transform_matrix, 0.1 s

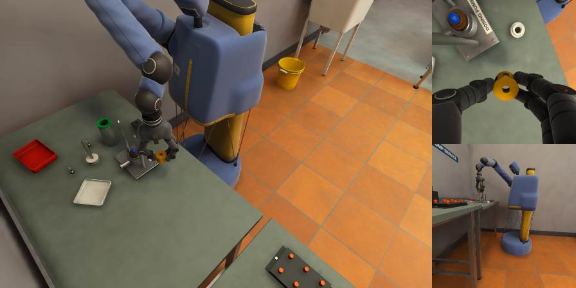R 491 373 955, -1 -1 -100, -91 42 1, 28, tips 0 -26 176, 15 25 178, -15 25 178. Base. Camera 705 942 1697, -42 -50 -76, -79 61 4
matrix: -0.420 -0.908 -0.011 0.491 -0.908 0.420 -0.009 0.373 0.013 0.006 -1.000 0.955; gripper: 0.028; thumb: 0.000 -0.026 0.176; index: 0.015 0.025 0.178; middle: -0.015 0.025 0.178
base: 0.000 0.000 0.000

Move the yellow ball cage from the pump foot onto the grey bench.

matrix: -0.419 -0.908 -0.009 0.490 -0.908 0.419 -0.002 0.373 0.005 0.008 -1.000 0.899; gripper: 0.014; thumb: 0.000 -0.014 0.173; index: 0.015 0.016 0.175; middle: -0.015 0.016 0.175
